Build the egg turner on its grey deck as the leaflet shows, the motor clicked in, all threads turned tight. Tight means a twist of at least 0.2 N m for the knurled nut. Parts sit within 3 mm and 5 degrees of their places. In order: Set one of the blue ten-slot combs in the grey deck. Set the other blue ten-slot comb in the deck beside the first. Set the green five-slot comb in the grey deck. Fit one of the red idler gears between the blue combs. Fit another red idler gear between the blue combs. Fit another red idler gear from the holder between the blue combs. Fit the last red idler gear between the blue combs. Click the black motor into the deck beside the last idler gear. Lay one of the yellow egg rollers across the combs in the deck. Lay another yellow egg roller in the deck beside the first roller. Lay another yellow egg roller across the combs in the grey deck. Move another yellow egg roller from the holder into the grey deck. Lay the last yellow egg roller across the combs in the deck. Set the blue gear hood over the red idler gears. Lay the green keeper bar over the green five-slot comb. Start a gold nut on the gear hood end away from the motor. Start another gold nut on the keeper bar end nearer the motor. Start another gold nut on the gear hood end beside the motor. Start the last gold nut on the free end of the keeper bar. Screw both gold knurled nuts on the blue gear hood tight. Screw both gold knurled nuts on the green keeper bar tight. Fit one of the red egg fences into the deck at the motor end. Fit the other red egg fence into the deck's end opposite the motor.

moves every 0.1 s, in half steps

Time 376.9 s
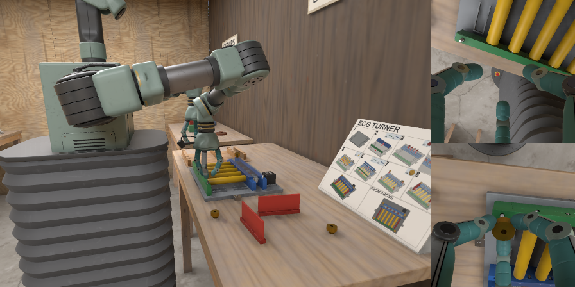C512 R493578475500600500517500599020t500483646i516509646m484510646e522491418 L480560530500600500590500457054t500535647i531482647m469482647e433508581

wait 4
R499500496
hold
hold
R501500496500500498500
R501500494
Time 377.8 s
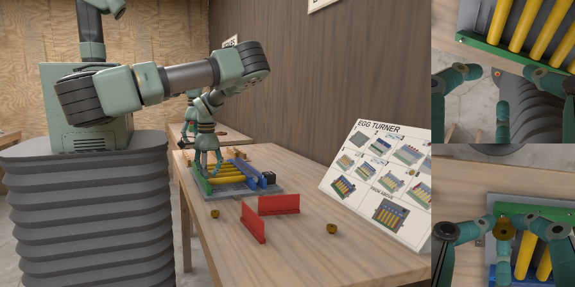C512 R494579475500600500517500599020t500483646i516509646m484510646e522491418 L480560530500600500590500457054t500535647i531482647m469482647e433508581

R501502494
R501502496
R500504498
R500506498
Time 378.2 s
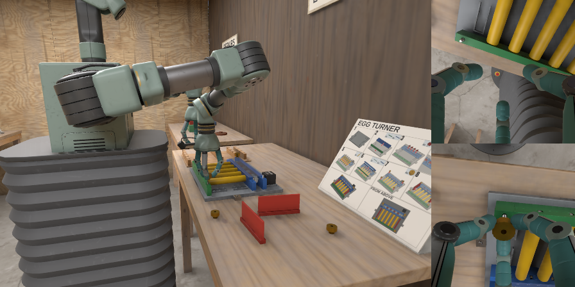C512 R494579475500600500517500599020t500483646i516509646m484510646e522491418 L480560530500600500590500457054t500535647i531482647m469482647e433508581

R498508498
R500510498
R500510498
R500512498
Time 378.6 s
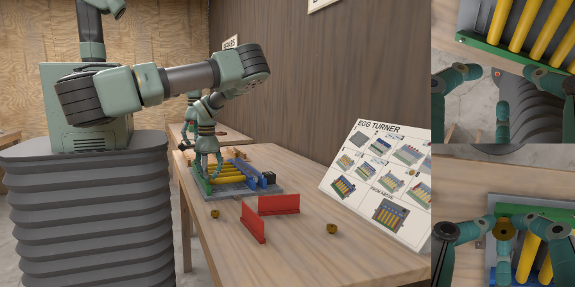C512 R494581475500600500517500599020t500483646i516509646m484510646e522492418 L480560530500600500590500457054t500535647i531482647m469482647e433508581

R497510496
R497510496
hold
Rt500516492i481489489m518489490
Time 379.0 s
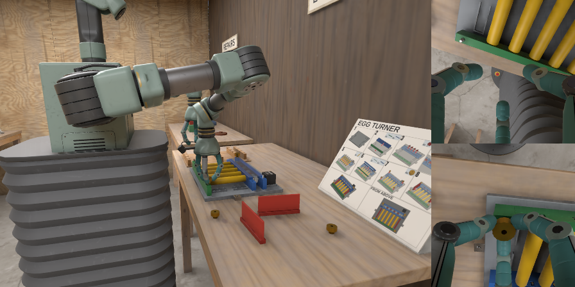C512 R494583475500600500517500599020t500483646i516510646m484510646e522494418 L480560530500600500590500457054t500535647i531482647m469482647e433508581

hold
hold
R499500496500548500500
R499500496500596500500
R500500498500634500500
